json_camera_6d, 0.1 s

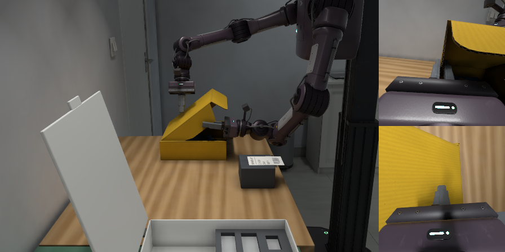R -33 -69 1552, -1 99 -14, -100 0 10, 0. L 62 -8 1407, -99 -12 4, 7 -32 95, 8. Base. Camera 554, -3 -96 -29
{"right": {"position": [-0.033, -0.069, 1.552], "rotation": [-0.096, -0.137, -0.986, -0.995, 0.004, 0.096], "gripper": 0.000}, "left": {"position": [0.062, -0.008, 1.407], "rotation": [0.100, -0.941, -0.324, 0.072, -0.318, 0.945], "gripper": 0.008}, "base": [0.000, 0.000, 0.000]}

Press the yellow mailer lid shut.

{"right": {"position": [-0.033, -0.068, 1.551], "rotation": [-0.096, -0.137, -0.986, -0.995, 0.004, 0.096], "gripper": 0.000}, "left": {"position": [0.069, -0.006, 1.406], "rotation": [0.099, -0.941, -0.324, 0.072, -0.318, 0.945], "gripper": 0.023}, "base": [0.000, 0.000, 0.000]}
